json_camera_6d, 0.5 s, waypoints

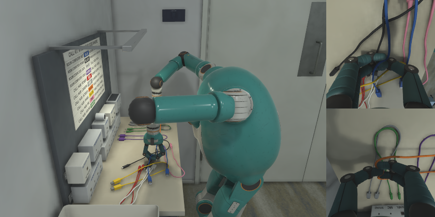R -34 69 1510, 2 93 38, -1 38 -93, 0, tips 0 -3 125, 12 1 127, -12 3 127. L -44 241 1176, 1 92 38, 100 3 -9, 0, tips 0 -1 126, 12 3 127, -12 5 127. Base. Camera 682, -1 -93 -38
{"right": {"position": [-0.034, 0.069, 1.510], "rotation": [1.000, -0.011, -0.016, -0.011, 0.377, -0.926], "gripper": 0.000, "thumb": [0.000, -0.003, 0.125], "index": [0.012, 0.001, 0.127], "middle": [-0.012, 0.003, 0.127]}, "left": {"position": [-0.044, 0.241, 1.176], "rotation": [0.094, -0.382, 0.919, 0.996, 0.031, -0.089], "gripper": 0.000, "thumb": [0.000, -0.001, 0.126], "index": [0.012, 0.003, 0.127], "middle": [-0.012, 0.005, 0.127]}, "base": [0.000, 0.000, 0.000]}

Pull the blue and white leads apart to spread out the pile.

{"right": {"position": [-0.034, 0.067, 1.514], "rotation": [1.000, -0.011, -0.016, -0.010, 0.378, -0.926], "gripper": 0.000, "thumb": [0.000, 0.010, 0.115], "index": [0.012, -0.012, 0.119], "middle": [-0.012, -0.009, 0.120]}, "left": {"position": [-0.044, 0.241, 1.176], "rotation": [0.095, -0.382, 0.919, 0.995, 0.031, -0.090], "gripper": 0.000, "thumb": [0.000, -0.014, 0.115], "index": [0.012, 0.015, 0.119], "middle": [-0.012, 0.016, 0.119]}, "base": [0.000, 0.000, 0.000]}
